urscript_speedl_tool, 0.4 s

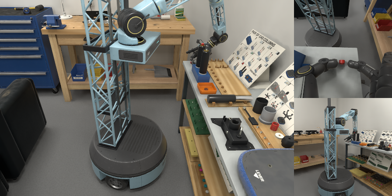R 357 671 1553, -68 73 0, 0 1 100, 25, tips 0 -26 158, 30 121 160, 0 23 159, -30 121 160. Base. Camera 1450, 0 55 84, 100 -1 0

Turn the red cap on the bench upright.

speedl(in_tool([-0.016, 0.001, 0.016, 0.00, 0.00, 0.00]), a=5)
rq_move(232)
set_thumb([0.000, 0.015, -0.006])
set_index([0.000, -0.008, 0.007])
set_middle([0.000, -0.026, -0.008])
set_ring([0.000, -0.008, 0.007])
set_base([0.000, 0.000, 0.000])
